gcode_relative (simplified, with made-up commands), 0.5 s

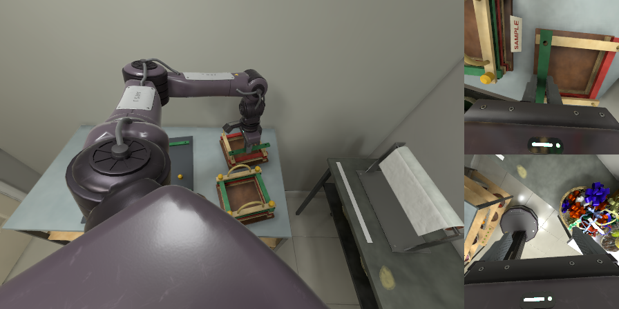R 380 -342 415, 0 0 -100, 0 -100 0, 110. L 466 393 110, 0 0 -100, 40 92 0, 16. Base. Head 50 52. Camera 103 58 696, 39 47 -79, 77 -64 0

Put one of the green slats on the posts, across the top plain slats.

T1 G91 G1 X0.1 Y0.2 Z0.0
T2 G91 G1 X-0.2 Y-0.1 Z-37.3 A0.0 B-0.5 C0.0 S30.5
